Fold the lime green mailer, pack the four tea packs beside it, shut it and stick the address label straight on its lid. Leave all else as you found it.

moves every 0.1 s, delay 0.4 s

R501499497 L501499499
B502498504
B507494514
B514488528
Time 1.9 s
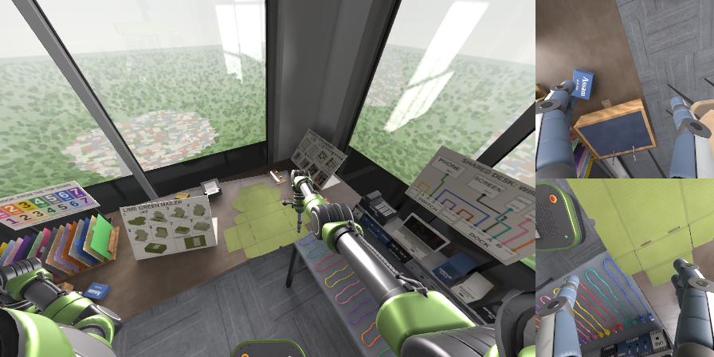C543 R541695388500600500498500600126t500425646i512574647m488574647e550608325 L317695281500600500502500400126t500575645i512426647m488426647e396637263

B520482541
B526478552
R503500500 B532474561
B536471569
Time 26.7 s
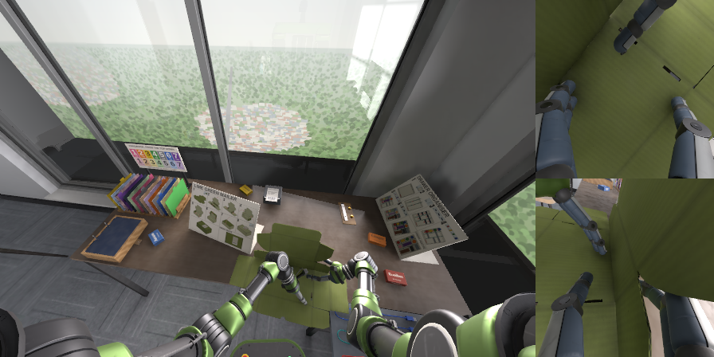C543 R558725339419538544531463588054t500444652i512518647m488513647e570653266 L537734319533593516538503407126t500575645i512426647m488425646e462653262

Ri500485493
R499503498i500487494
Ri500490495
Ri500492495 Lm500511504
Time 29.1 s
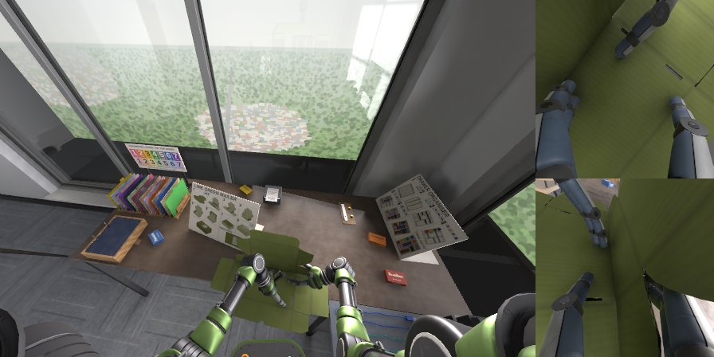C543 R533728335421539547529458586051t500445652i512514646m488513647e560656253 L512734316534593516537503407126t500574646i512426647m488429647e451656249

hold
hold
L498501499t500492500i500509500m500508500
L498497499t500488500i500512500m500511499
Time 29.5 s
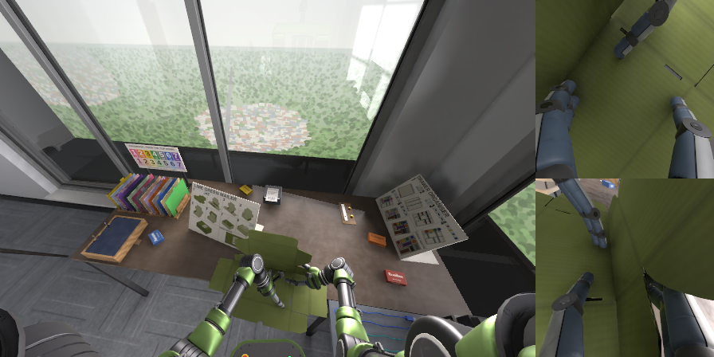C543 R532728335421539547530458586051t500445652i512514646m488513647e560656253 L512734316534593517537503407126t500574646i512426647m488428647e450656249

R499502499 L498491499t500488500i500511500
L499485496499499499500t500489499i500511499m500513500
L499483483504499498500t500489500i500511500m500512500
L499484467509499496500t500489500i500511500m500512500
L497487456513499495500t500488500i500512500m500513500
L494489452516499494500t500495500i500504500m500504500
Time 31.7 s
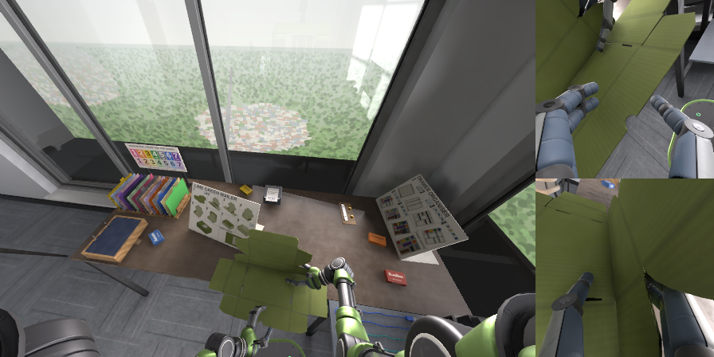C543 R533728335420539547530458586051t500445652i512514646m488513647e560656253 L500734288554548569536560429072t500545645i512456647m488456647e420646208

R499503499i500499500 L506467519496500504500
Ri500497500 L506470524495500504500t500496501
Ri500496500 L508474530495500504500t500494501
Ri500492498 L508479535496499504500t500492501
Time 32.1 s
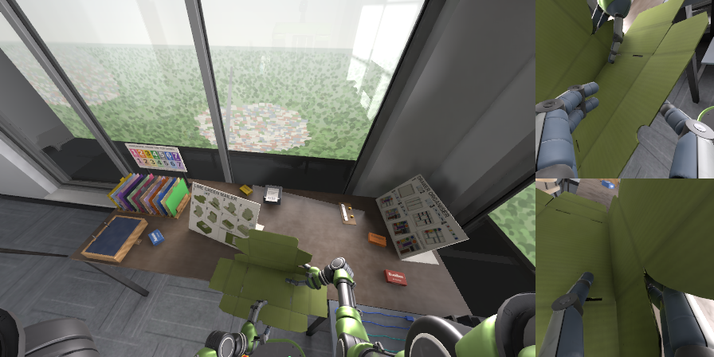C543 R533728335420539546530458586050t500446652i512514646m488513647e560656253 L502727292556544570533566432075t500548645i512456647m488456647e421645206

Ri500488497 L509486539496499503500t500490500
Ri500486495 L509493540496499503500t500489500
L510501539496499503500t500489500
L509507536497499503500t500490500
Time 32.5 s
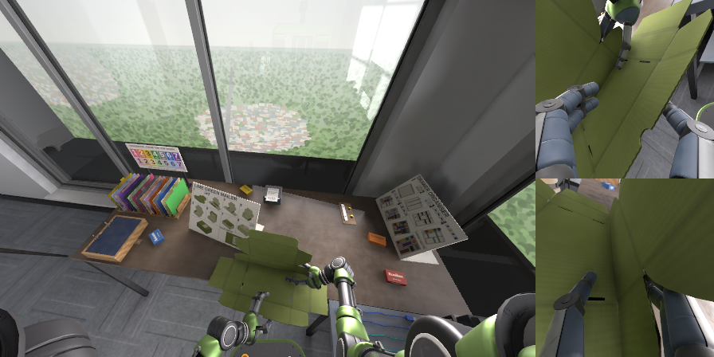C543 R533727336420538546530459586047t500451653i512517648m488513647e561656254 L503718298555550567529564428078t500551645i512456647m488456647e426647207

L509511532497500503500t500491500
L507513528497500502500
Ri500502500 L506511520
Ri500505500 L503507512499500501500
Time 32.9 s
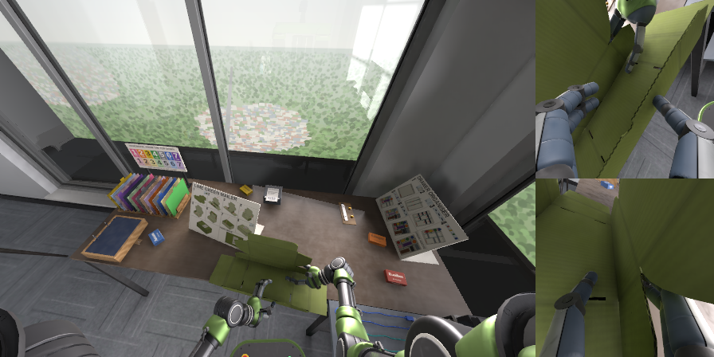C543 R533728336421538547530457585045t500451653i512512647m488513647e561656253 L506717309553556564527561425073t500547645i512456647m488456647e433651215

Ri500506500 Lt500495501
Ri500501499 Lt500496501
Ri500495498 Lt500497501
Ri500488497 Lt500498500
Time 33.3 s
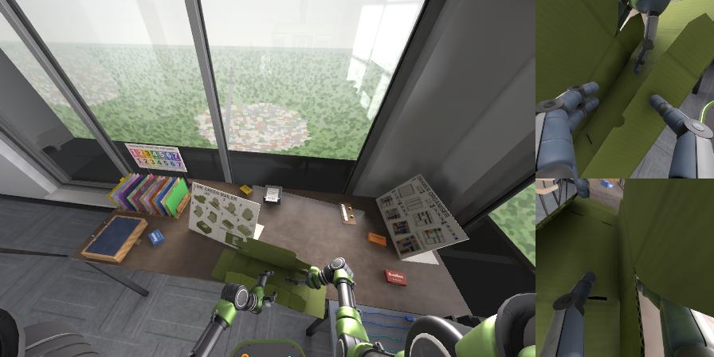C543 R533728335421539547530457585048t500448653i512513647m488513647e560656253 L508720317552559562525559423070t500543645i512456647m488456647e437654222

R499502498i500487497 L501499505502503500500
R499504497 L501494509503509499500t500499500
R499505497 L501493512503511499500t500499500
L502497513502509499500t500499501
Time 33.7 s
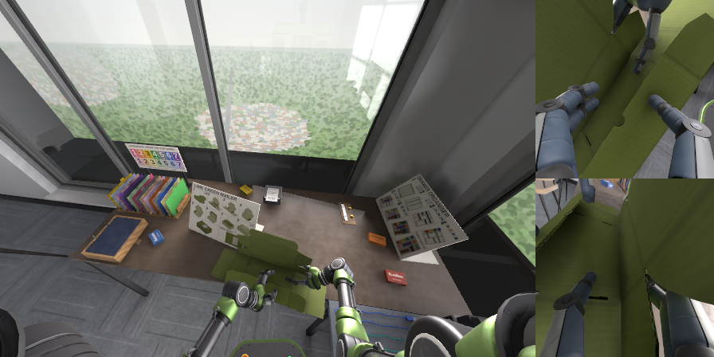C543 R533728336421539548530457585050t500449653i512519647m488513647e560656253 L508721317552560561524558422069t500542646i512456647m488456647e438654223

L502504512
L503508512500501501500t500498500
L497505511499500501500
Rt500494499 L485497509497499501500t500496500
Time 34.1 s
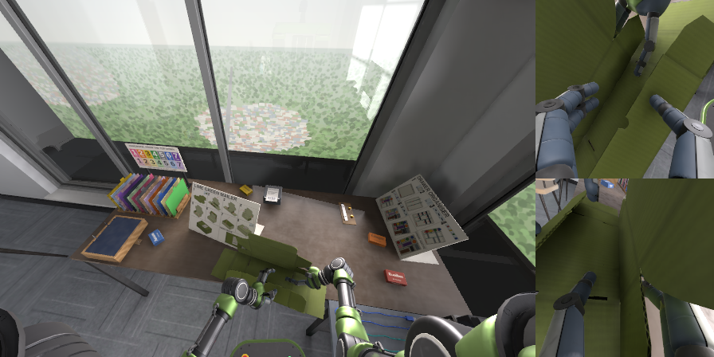C543 R533728336421538547530457585048t500449653i512515647m488513647e560656253 L508719319558558557518559422071t500545645i512456647m488456647e440655225

L472490506495499501500
L462483501493500500500
L456478499492500500500
L451474501491500499500
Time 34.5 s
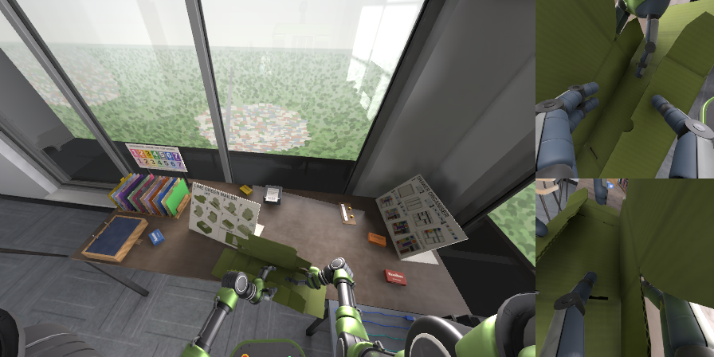C543 R533729336421538548530457585047t500450653i512515647m488513647e561656254 L508720322560560554515558420073t500546645i512456647m488456647e442655229

L446476510491499499500
L443481519492498499500t500499500
L441490527492497499500t500501500
L441498533492496499500t500502500
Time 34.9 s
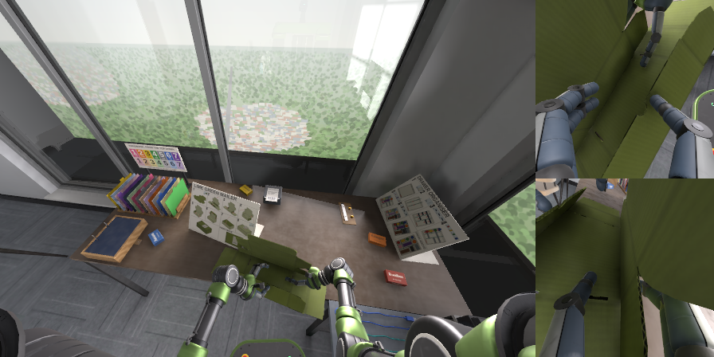C543 R533729335420538547530458585047t500450653i512514647m488513647e561656253 L497714322560564549515551415071t500544646i512456647m488456647e445655226

L443506536493496499500
L447514537495495498500
L454521536497495498500t500501500
L461527533498496498500
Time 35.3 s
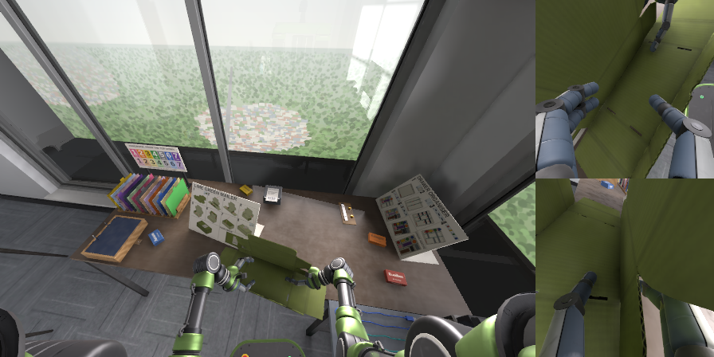C543 R533729335420538547530458585047t500449653i512514647m488513647e560656253 L479709328560566544518543411070t500543646i512456647m488456647e448656235

L470533528499497499500
L480539522499498499500
L488539515
L494533508
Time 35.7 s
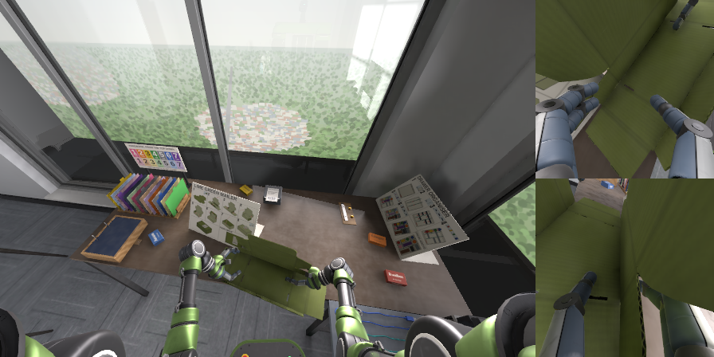C543 R533729335420538547530458586047t500449653i512514647m488513647e561656253 L463714340560567543523538410072t500545646i512456647m488456647e445656250

L498524503
L499517500
L499511496500498501500
L498507491500496501500
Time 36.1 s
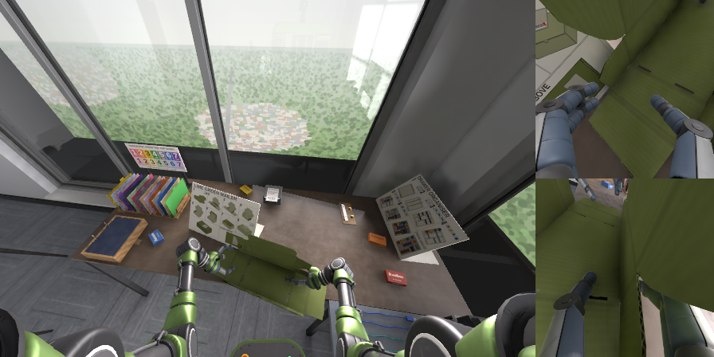C543 R533729335420538547530458586047t500449653i512514647m488513647e561656253 L456726347560567544525536410072t500545646i512456647m488456647e442654261

L496506485500494501500t500502500
L495506480501492501500t500505500
L494505476501492502500t500508500
L495504474501492502500t500511501
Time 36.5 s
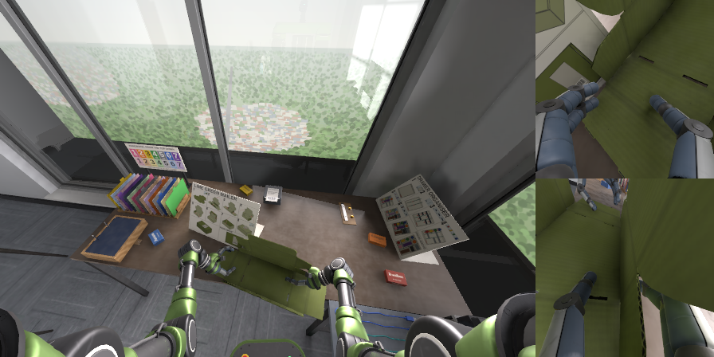C543 R533729336421538547530458585047t500449653i512514647m488513647e560656253 L456730347560567544526536410069t500543645i512456647m488456647e441654262

L496503476500493501500t500513501
L498504480500494501500t500515501
L499504486t500517500
Lt500518500
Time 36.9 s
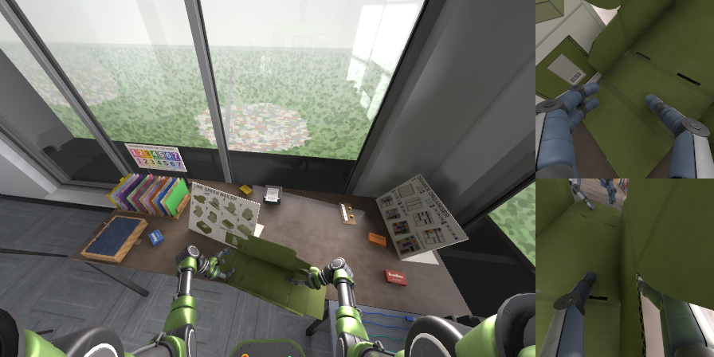C543 R533729335420538547530458586047t500449653i512514647m488513647e561656253 L454731342556567549534536413064t500537645i512456647m488456647e443656253

Lt500520500
Lt500520499
Lt500521499
L502505494t500522499
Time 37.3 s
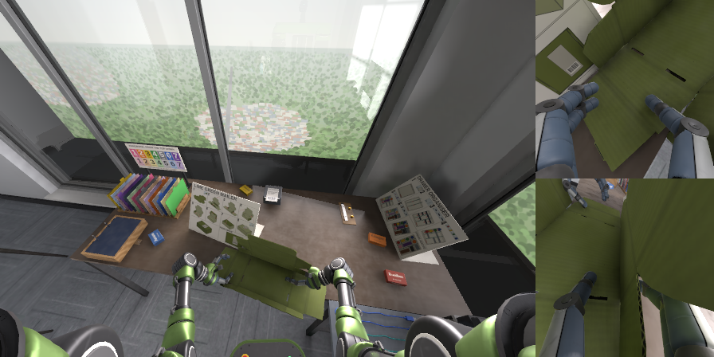C543 R533729335420538547530458585047t500449653i512514647m488513647e560656253 L453731338553567553539536415065t500538645i512456647m488456647e445656248

Lt500522499
L502505494t500523498
L502502494t500523498
L503498495t500523498
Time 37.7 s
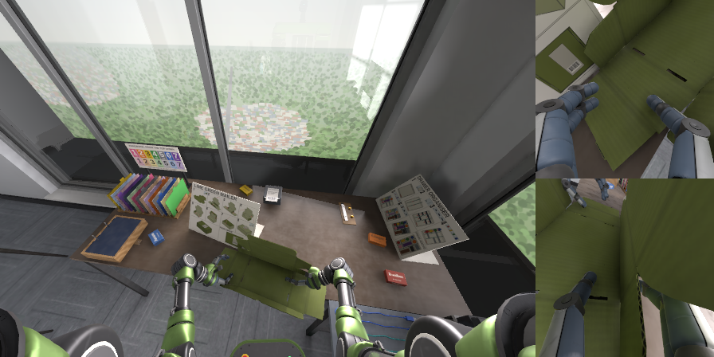C543 R533729335420538547530458586047t500449653i512514647m488513647e561656253 L453730338552566553539536416068t500541646i512456647m488456647e445656248

L506493497t500522498
L510489500500502502500
L516489502500510505500t500510498
L520489503501520508500t500501499
L524491502501527511500t500488501
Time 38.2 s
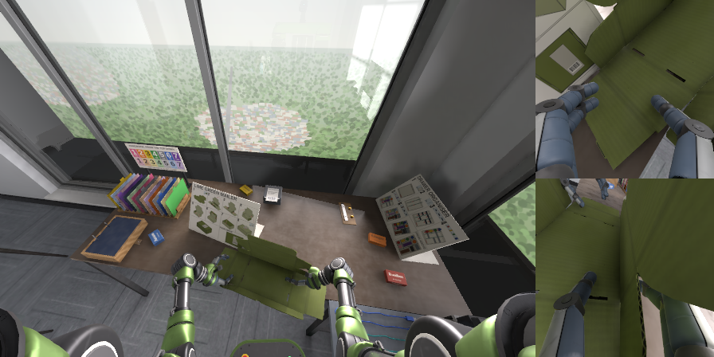C543 R533729335420538547530458586047t500449653i512514647m488513647e561656253 L453729338552567553539536415078t500551645i512456647m488456647e445656247

L525493501500531512500t500484502
L526494500500532513500t500485502
L526494499500533513500t500491501
L527496496500532514500
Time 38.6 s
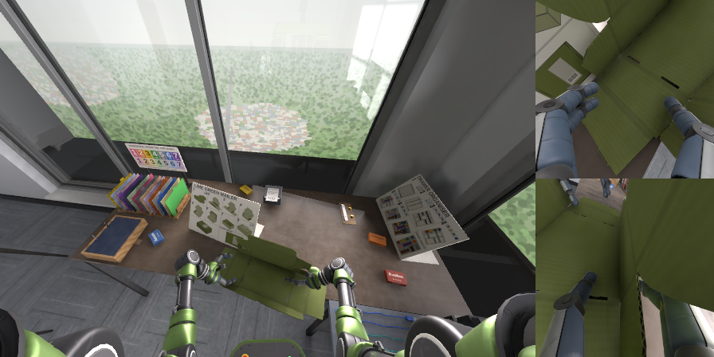C543 R533728335420538547530458586047t500449653i512514647m488513647e561656253 L458726338555570546526538411090t500563644i512456647m488456647e445656249

L528499492501532514500
L528503488502532515500
L528506485503532515500
L529507483504531515500
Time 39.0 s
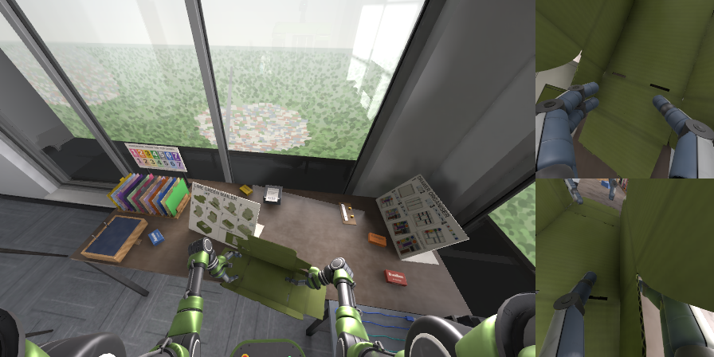C543 R533729335420538547530458586047t500449653i512513647m488513647e561656253 L466725338557578526488539409073t500547646i512456647m488456647e446655256

L527508483504530514500
L520509482503522510500
L510509481
L502507481500503502500
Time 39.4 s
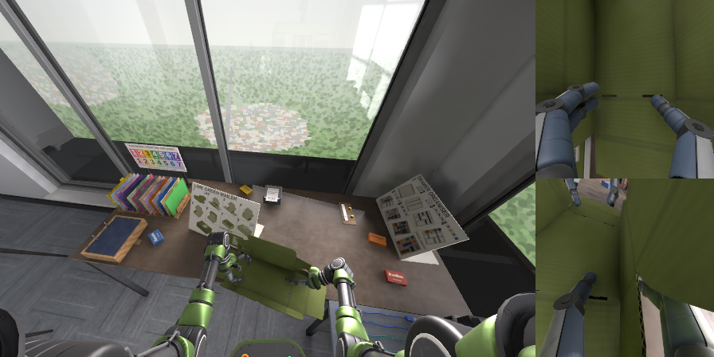C543 R533729335420538547530458586047t500449653i512513647m488513647e561656253 L475726333549587509451536420073t500546646i512456647m488456647e449655258

L498504481500498501500
L498502482500494500500
L499500482500492500500
L501500482500490500500
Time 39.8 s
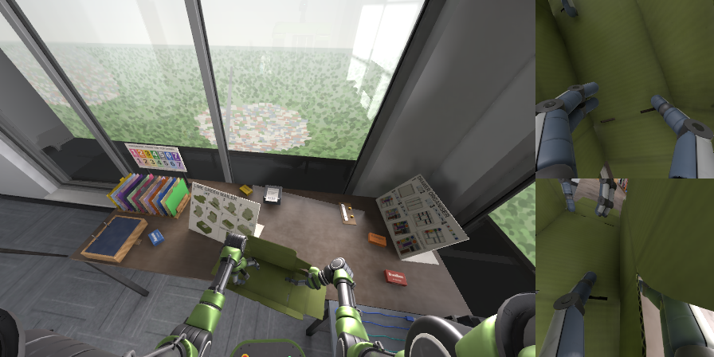C543 R533729335420538547530458586047t500449653i512513647m488513647e560656253 L481729328541591501431532435073t500546646i512456647m488456647e451655256

L501500483500490500500
L502501485500491500500
L502501487500493499500
Lt500502500
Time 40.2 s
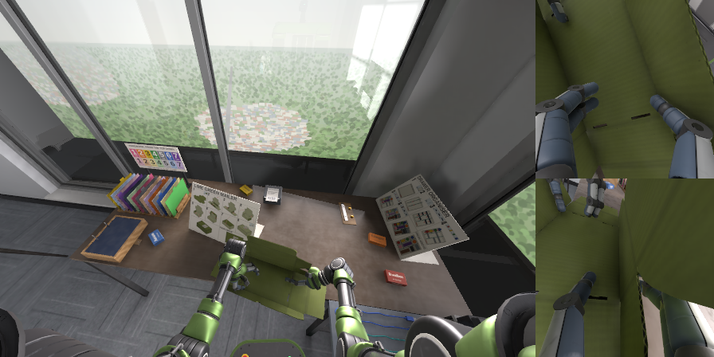C543 R533729335420538547530458586048t500448653i512513647m488513647e561656253 L481730322540591503435531431071t500544646i512456647m488456647e449656250

Lt500503500
L500500497500499500500
L500500498t500504500
hold
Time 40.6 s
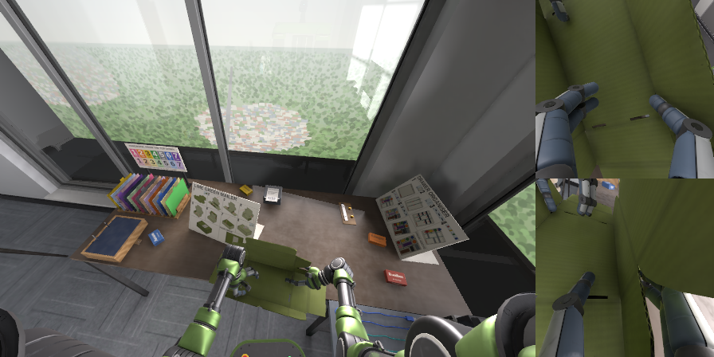C543 R533728335420538546530459586049t500447652i512513647m488513647e561656253 L481730318540591507441531425070t500543646i512456647m488456647e448656245

Lt500505499
Rt500501500i500509499m500508500
Rt500501500i500508498
Rt500499500i500508498 Lt500505500
Rt500499500i500508498 Lt500505500
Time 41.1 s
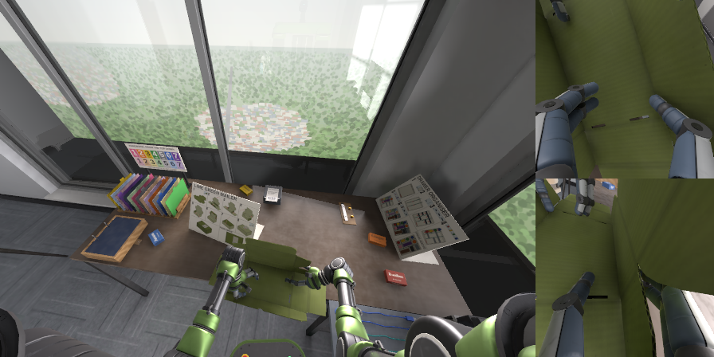C543 R533728335420538546530459586049t500446652i512513647m488513647e561656253 L481730318540591508442532425070t500544646i512456647m488456647e448656245

Ri500505499 Lt500506500
Ri500500501m500502500
hold
hold
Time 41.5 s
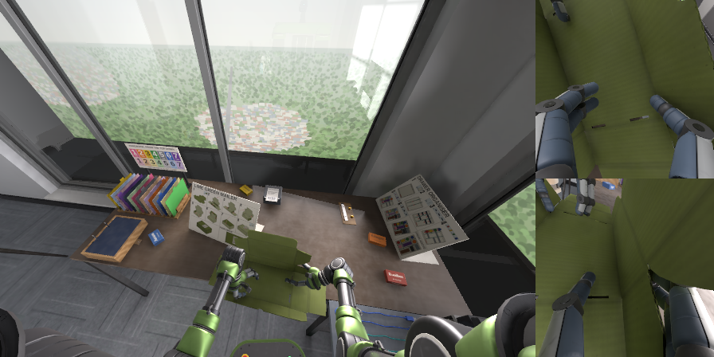C543 R532729335420538546530459586057t500448652i512523646m488520647e561656254 L481730318540591508442532425071t500544645i512456647m488456647e448656245

Lt500506500
hold
Lt500506501
hold
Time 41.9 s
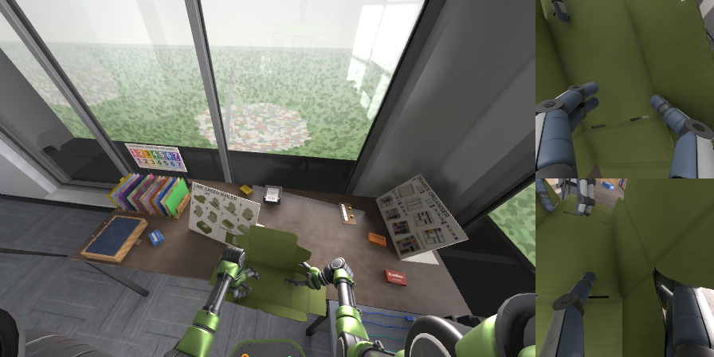C543 R532729335420538546530459586060t500448653i512527647m488522647e561656254 L481730318540591508443532425072t500545645i512456647m488456647e448656245

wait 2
R500503499507501496500 L494495507499494495500
R500501497511501495500 L488489515498489491500
R500501497511501495500 L482485521498484488500t500505499
L479485521498482487500t500498499
Ri500490499m500499500 L477487519499480488500t500496500
Ri500488499 L476488516499479488500t500496500
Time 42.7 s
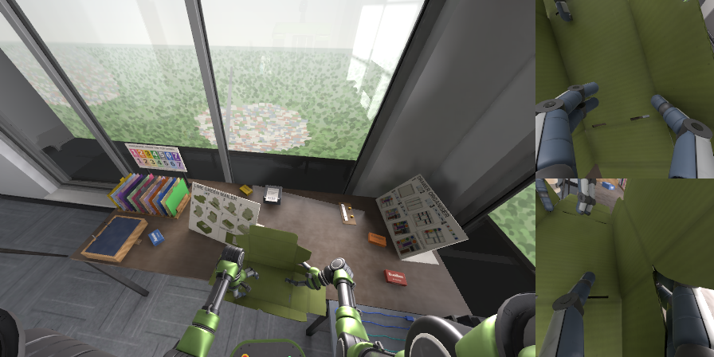C543 R532728335420537547530456585060t500447652i512527647m488522647e560656252 L480728319543590509447533422076t500549646i512456647m488456647e448656245

Ri500488499 L475489515499479489500t500497500
Ri500487498 L475490513499479489500
Ri500486497 L474490513499479489500
R500505500503500498500i500487496 L474490513498478489500
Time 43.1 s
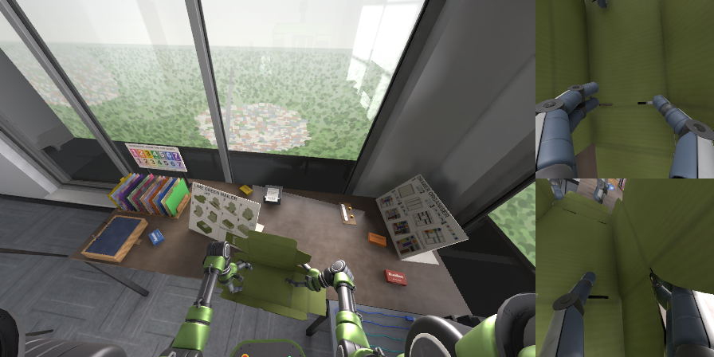C543 R533728334421536549529452583058t500448653i512524647m488522647e560656250 L473724326552584518470537412074t500547646i512456647m488456647e448656247

L474490513498478489500
L476491513498480490500
L483493509499485493500
hold
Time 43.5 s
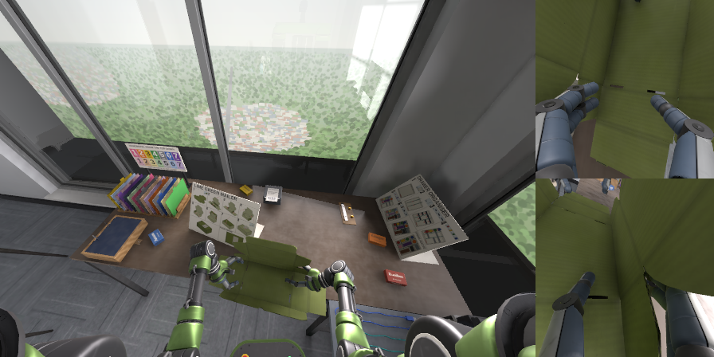C543 R533728334421536549529451582055t500447652i512517647m488522647e560656250 L465720331557577529496538408072t500546645i512456647m488456647e447656247

L497498502
hold
hold
L500500500
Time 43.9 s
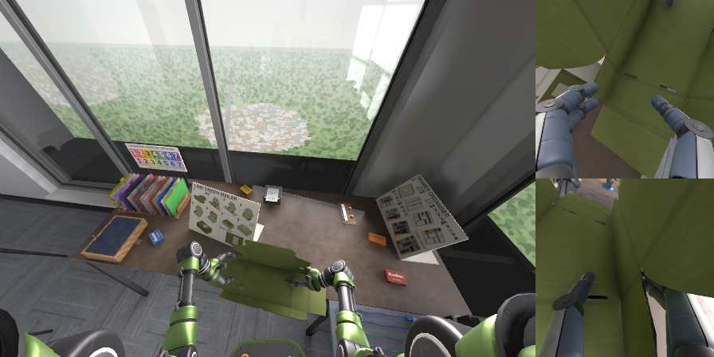C543 R533728334420536549529451582054t500447652i512516646m488522647e560656250 L459718334557572538516536408072t500545645i512456647m488456647e446656247

hold
L500501500
L501501501
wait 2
L501500500
hold
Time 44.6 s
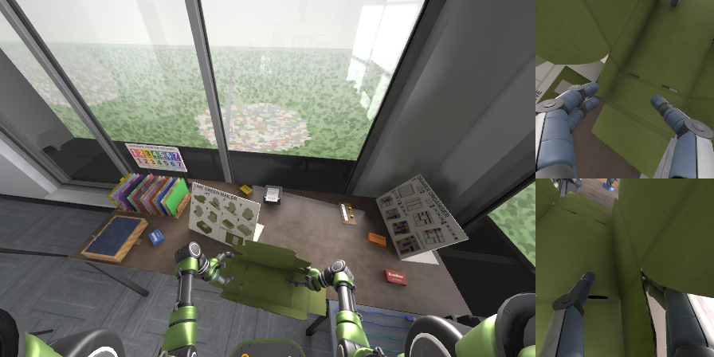C543 R532728334420536549529451582054t500447652i512516646m488522647e560656250 L459718335557572539517536408072t500545645i512456647m488456647e446656247

hold
Ri500510500
Ri500509499
Ri500508498
Rt500499500i500507497
Ri500504498
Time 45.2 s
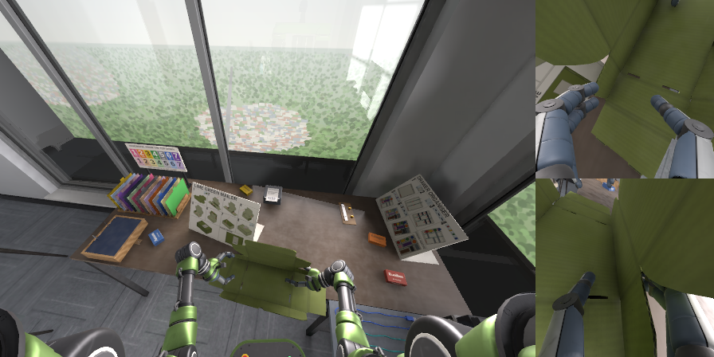C543 R532728334420536549529451582054t500447652i512516646m488522647e560656250 L459718335557572539517536408072t500545645i512456647m488456647e446656247

R501504501i500500499m500499500
hold
hold
hold
